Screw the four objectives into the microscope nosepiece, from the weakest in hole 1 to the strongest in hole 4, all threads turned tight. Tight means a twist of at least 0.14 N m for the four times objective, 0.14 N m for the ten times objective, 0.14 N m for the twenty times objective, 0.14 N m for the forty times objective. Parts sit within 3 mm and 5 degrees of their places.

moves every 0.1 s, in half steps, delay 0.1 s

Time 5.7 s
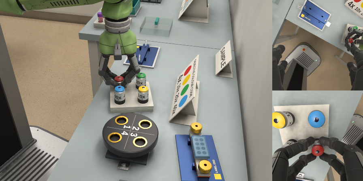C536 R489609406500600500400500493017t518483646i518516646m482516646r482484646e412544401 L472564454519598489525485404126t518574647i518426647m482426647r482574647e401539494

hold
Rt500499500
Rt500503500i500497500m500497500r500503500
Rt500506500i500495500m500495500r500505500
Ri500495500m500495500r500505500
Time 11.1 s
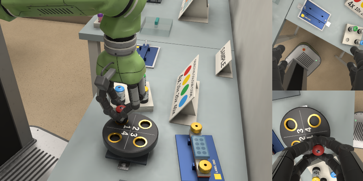C536 R492600364500600500416500554000t519496646i518507647m482506646r482495646e418539385 L472564454519598489525485404126t518574647i518426647m482426647r482574647e401539494

R497508500500616500500
R497506500500616500500
R497506500501616499500
R497506500501616499500
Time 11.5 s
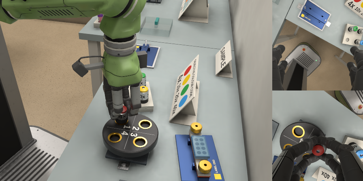C536 R492600364500600499486501599000t519496646i518507647m482506646r482495646e418540385 L472564454519598489525485404126t518574647i518426647m482426647r482574647e401539494

R496506501500616500500
R497506500500616500500
R497506500501616501500
R496506501500616500500
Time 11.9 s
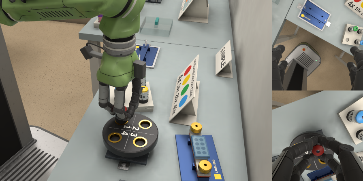C536 R492600364500600500566500575000t519496647i518506647m482506646r482495646e418542385 L472564454519598489525485404126t518574647i518426647m482426647r482574647e401539494

R496504501500616500500
R497502500501616499500
R497500500500616500500
R496498501500616500500
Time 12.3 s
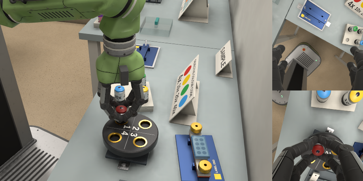C536 R492600364500600500600500499000t519495647i518506647m482506646r482495646e418543385 L472564454519598489525485404126t518574647i518426647m482426647r482574647e401539494

R499498501500616500500
R499496501500608500500
R497496500500568500500
hold
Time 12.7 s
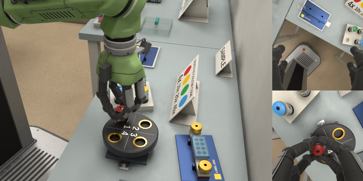C536 R492600364499600500569500427000t519495647i518506647m482506647r482495646e418543385 L472564454519598489525485404126t518574647i518426647m482426647r482574647e400539494

hold
R497498500499500499500
hold
hold
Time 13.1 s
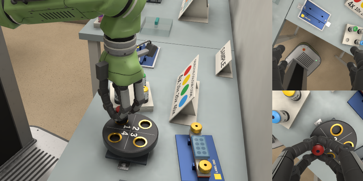C536 R492600364500600500566500425000t519495647i518506647m482506647r482495646e418543385 L472564454519598489525485404126t518574647i518426647m482426647r482574647e400539494

Ri500486493m500486493
R497498500500494500500t500505497i500491496m500492496r500508496
R497496500500476500500t500496499i500501498m500502498r500498498
R499496499500452500500t499490500i500508500m500509500r500491500
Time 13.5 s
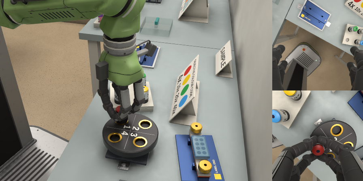C536 R492600364500600500572500430000t519494646i518507647m482507646r482494646e418543385 L472564454519598489525485404126t518574647i518426647m482426647r482574647e400539494

R499496499500420500500t499490501i500509500m500510501r500491501
R497498500500394500500t499492500i500508500m500509501r500492501
R497500503500384500500t500497500i500504500m500504500r500496500
R499498501500382500500i500501500m500501500
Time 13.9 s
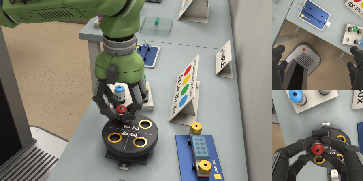C536 R492600364500600500600500494016t518484646i518516646m482516646r482485647e418543385 L472564454519598489525485404126t518574647i518426647m482426647r482574647e400539494

R499498501501380501500t500501500m500499500
R497500500501382501500
R499498499500382500500
R497500500499382499500
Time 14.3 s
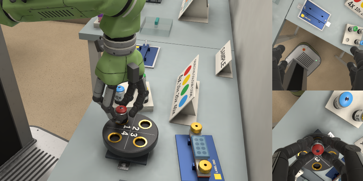C536 R492600364500600500567500574016t518485646i518516646m482516646r482484646e418542385 L472564454519598489525485404126t518574647i518426647m482426647r482574647e400539494

R499498501500380500500
R499498501499382501500
R499498501500382500500
R499500501500380500500
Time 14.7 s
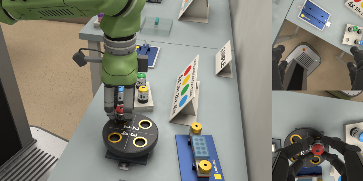C536 R492600364500600500484500599015t518485646i518516646m482515646r482484646e418540385 L472564454519598489525485404126t518574647i518426647m482426647r482574647e400539494

R497498500500382500500
R497498500500382500500
R497498500500382500500
R499498501500382500500
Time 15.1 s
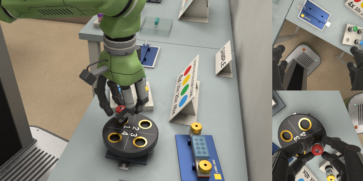C536 R492600364500600500414500550015t518485646i518516646m482515646r482484646e418539385 L472564454519598489525485404126t518574647i518426647m482426647r482574647e400539494

R499500501500382500500
R497500500500380500500
R497498500500380500500e500484500 Le501502499
R497498500500382500500
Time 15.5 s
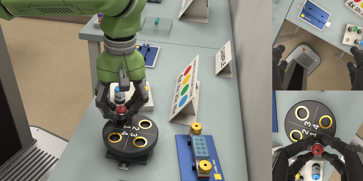C536 R492600364499600500407499464015t518485646i518516646m482515646r482484646e418536385 L472564454519598489525485404126t518574647i518426647m482426647r482574647e401539494

R500498500500382500500
R497500500500382500500
R497498500501382499500
R497500500501382499500
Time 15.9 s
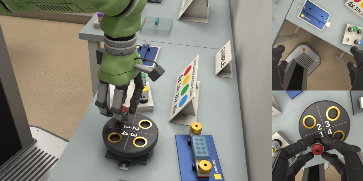C536 R492600364500600500469500405015t518485646i518516646m482515646r482484646e418534385 L472564454519598489525485404126t518574647i518426647m482426647r482574647e401539494

R499502501500382500500
R499506501500390500500
R499506501500432500500
R499502499500476500500
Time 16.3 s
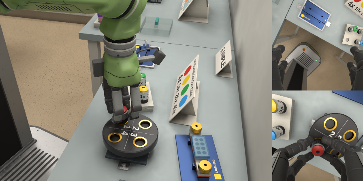C536 R492601364500600500541500409015t518485646i518516646m482515646r482484646e418532385 L472564454519598489525485404126t518574647i518426647m482426647r482574647e401539494

R497500500500496500500
hold
Rt500502500i500498500m500498500r500502500
Rt500505500i500496500m500496500r500504500
Ri500495500m500495500r500504500
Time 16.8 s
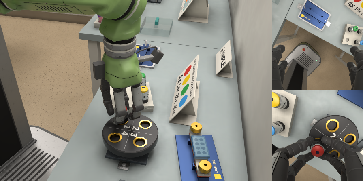C536 R492601364500600500543500410012t518487646i518514646m482514646r482486646e418532385 L472564454519598489525485404126t518574647i518426647m482426647r482574647e401539494

Rt500505500i500495500m500495500r500504500
Rt500505500i500495500m500495500r500504500
Rt500499500i500495500m500495500r500504500
Ri500498500m500495500r500505500
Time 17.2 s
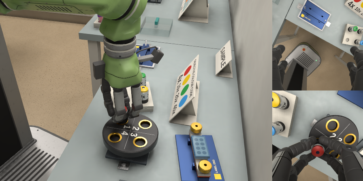C536 R492601364500600500542500409003t518491647i518509647m482509647r482490647e418532385 L472564454519598489525485404126t518574647i518426647m482426647r482574647e401539494

R497498500i500501500m500495500r500505500
Rt500501499i500498499m500498499r500501499
Rt500505498i500493497m500494497r500505497
Rt500508497i500488495m500489494r500510495
Ri500489496m500491496r500508497
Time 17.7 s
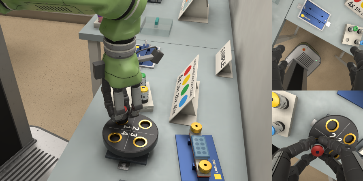C536 R492601364500600500542500409002t518490646i518508646m482506647r482493646e418532385 L472564454519598489525485404126t518574647i518426647m482426647r482574647e401539494

R499498501500502500500
R497498500500518500500r500508497
R496498501499542499500
R496498501499572499500m500491496
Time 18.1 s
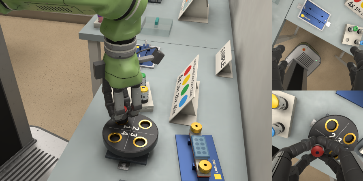C536 R492601364500600500533500406000t518492645i518505646m482506646r482493646e418533385 L472564454519598489525485404126t518574647i518426647m482426647r482574647e401539494

R496498501500598500500t500505498i500491496m500490495r500509496
R497498500501610499500t500506497i500490495m500488494r500510495
R497498500501612499500t500507497i500489494m500487493r500512494
R499498501500612500500m500487494
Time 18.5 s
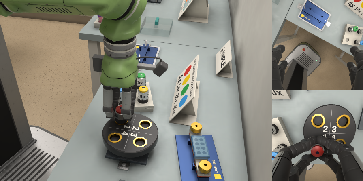C536 R492601364500600500463500407000t519492645i518505646m482505646r482494646e418535385 L472564454519598489525485404126t518574647i518426647m482426647r482574647e401539494

R499498501500612500500i500489495
R499496501499610499500
R499496501500610500500
R499498501500610500500
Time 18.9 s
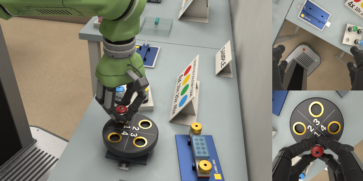C536 R492601364500600500406500465000t519493645i518505646m482505646r482494646e418537385 L472564454519598489525485404126t518574647i518426647m482426647r482574647e401539494

R499498501500612500500
R497496500499612499500
R499498499500612500500
R499498499500610500500
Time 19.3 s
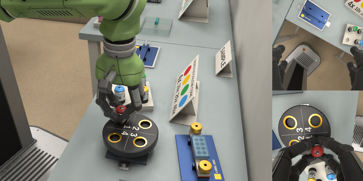C536 R492601364500600500411500546000t519493645i518505646m482505646r482494646e418539385 L472564454519598489525485404126t518574647i518426647m482426647r482574647e401539494

R499496499500610500500
R497498500500610500500
R497498500499612499500
R497498500499612499500
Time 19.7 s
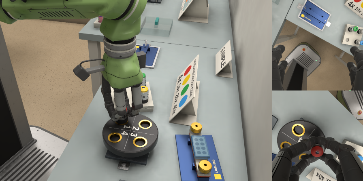C536 R492601365500600500474500597000t519493645i518505646m482506646r482494646e418540385 L472564454519598489525485404126t518574647i518426647m482426647r482574647e401539494

R497498500500610500500
R496498498501612499500
R496498498501612499500
R497498500500612500500
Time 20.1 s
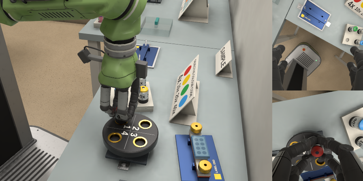C536 R492601364500600500555500584000t519493645i518505646m482506646r482494646e418541385 L472564454519598489525485404126t518574647i518426647m482426647r482574647e401539494

R497498500500610500500
R496498498500610500500
R496498498500610500500
R496498501500610500500
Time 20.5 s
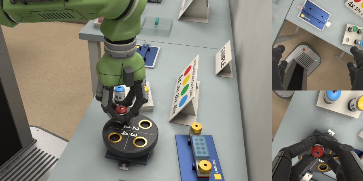C536 R492602364500600500599500516000t519493645i518505646m482506646r482494646e418542385 L472564454519598489525485404126t518574647i518426647m482426647r482574647e401539494

R496498501501612499500
R496498501501612499500
R496498501500604500500
R496498501500564500500
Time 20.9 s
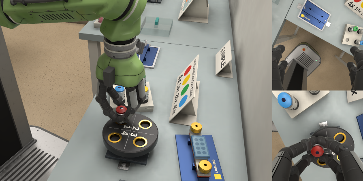C536 R492602364500600500579500438000t519493645i518505646m482506646r482494646e418543385 L472564454519598489525485404126t518574647i518426647m482426647r482574647e400539494

R496498501500522500500
hold
hold
Rr500511495
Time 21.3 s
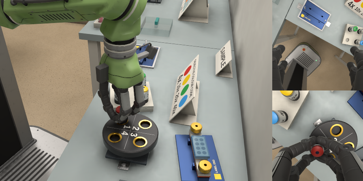C536 R492602364500600500565500424000t519493645i518505646m482506646r482494646e418543385 L472564454519598489525485404126t518574647i518426647m482426647r482574647e400539494

R496496501500494500500t500503499i500494497m500493496r500506497
R496492501500474500500t500497500i500504499m500502499r500497499
R496490501500450500500t500492501i500510501m500509500r500491501
R497490500500422500500t499492501i500510501m500510501r500491501
R497494500500400500500t499494501i500508501m500510501r500493501
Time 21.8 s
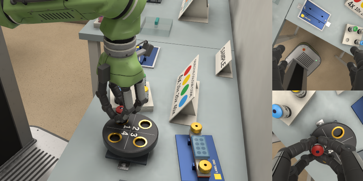C536 R492600364500600500583500444008t519488646i518511646m482510646r482489646e418542385 L472564454519598489525485404126t518574647i518426647m482426647r482574647e400539494

R499498501500390500500t500498500i500503500m500504500
R499500501500390500500m500501500r500499500
R499500501500390500500i500499500m500499500
R499498501500390500500
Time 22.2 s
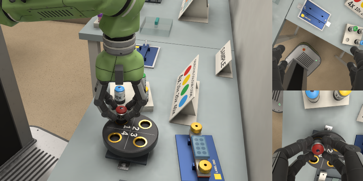C536 R492600364500600500598500522016t519484646i518516647m482516646r482484646e418542385 L472564454519598489525485404126t518574647i518426647m482426647r482574647e401539494

R497498500500390500500
R497498500500390500500
R497498500500390500500
R499500501500388500500
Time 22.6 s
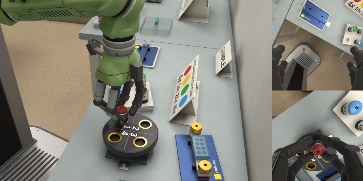C536 R492600364500600500550500587015t519484646i518515647m482516646r482484646e418541385 L472564454519598489525485404126t518574647i518426647m482426647r482574647e401539494

R499500501499388501500
R499498501497390500500
R500498500500390500500
R497500500500390500500
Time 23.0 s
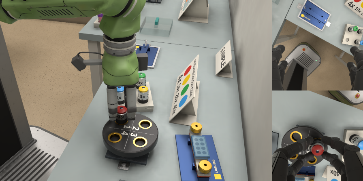C536 R492600364500600500469500595015t519484646i518515647m482516646r482484646e418539385 L472564454519598489525485404126t518574647i518426647m482426647r482574647e401539494

R497498500500390500500
R497498500500390500500
R500496500500390500500
R497498500500388500500
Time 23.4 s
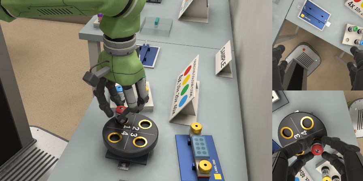C536 R492600364500600500409500542015t519484646i518515647m482516646r482484646e418538385 L472564454519598489525485404126t518574647i518426647m482426647r482574647e401539494

R496500501500388500500
R497500500500390500500
R500498500500390500500
R499498501500390500500
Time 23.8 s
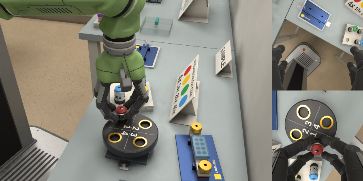C536 R492600364500600500408500460015t519484646i518515647m482516646r482484646e418536385 L472564454519598489525485404126t518574647i518426647m482426647r482574647e401539494

R499498501500390500500
R497498500500390500500
R497498500500390500500
R497500500500390500500
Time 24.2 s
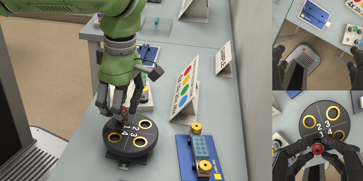C536 R492600364500600500467500406015t519484646i518515647m482516646r482484646e418534385 L472564454519598489525485404126t518574647i518426647m482426647r482574647e401539494

R499504501500390500500
R497508500500396500500
R497504500500436500500
R497500500500476500500
